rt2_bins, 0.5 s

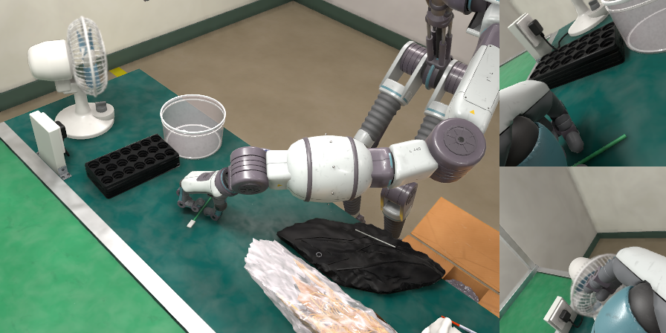R 683 -407 423, 74 32 -60, 24 -95 -20, 119, tips 21 -14 152, 30 130 154, 6 130 155. L 857 -114 0, 2 -7 -100, -30 95 -7, 7, tips 24 -39 133, 26 -78 135, 9 -54 93. Camera 1494 544 961, -59 -47 -66, -67 74 6

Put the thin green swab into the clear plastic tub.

0 128 128 128 128 128 128 0 128 128 128 128 128 128 128 128 128 128 128 128 128 128 128 254 128 124 128 129 135 129 128 128 128
